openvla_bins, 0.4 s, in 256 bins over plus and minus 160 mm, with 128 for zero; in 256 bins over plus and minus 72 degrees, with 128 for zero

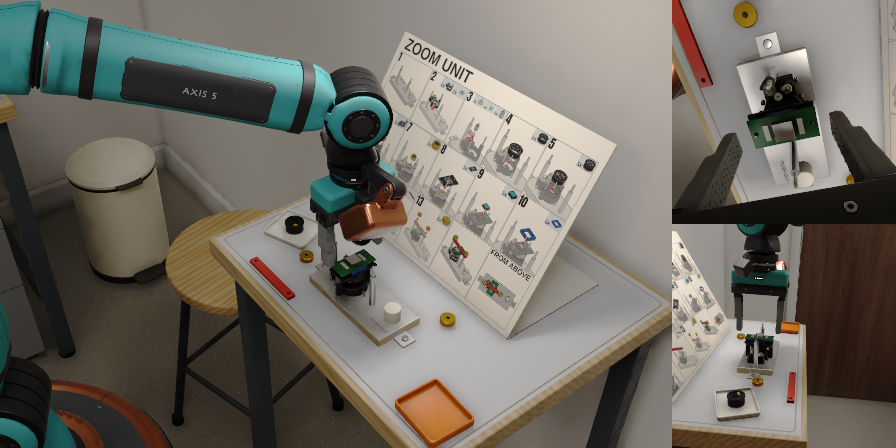R 23 30 1131, 0 78 62, 81 -36 46, 74. Camera 814, -1 -79 -62

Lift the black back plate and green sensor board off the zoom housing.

129 136 134 128 128 128 173
